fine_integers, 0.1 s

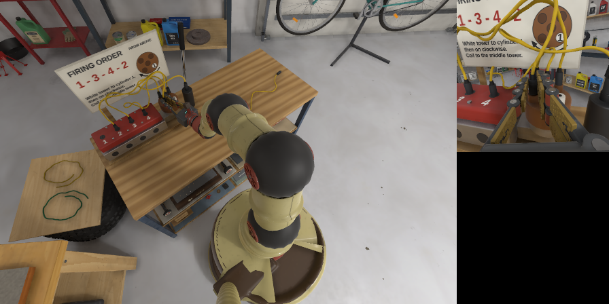R 773 -50 174, 98 21 -1, 21 -98 1, 15. Base. Camera 22 151 959, 38 -30 -88, -62 -79 0
77322,-4980,17427,-21280,-2363,-20988,1543,0,0,0

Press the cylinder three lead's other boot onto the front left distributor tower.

76916,-4927,15754,-21571,-2358,-20691,17,3,12,-1
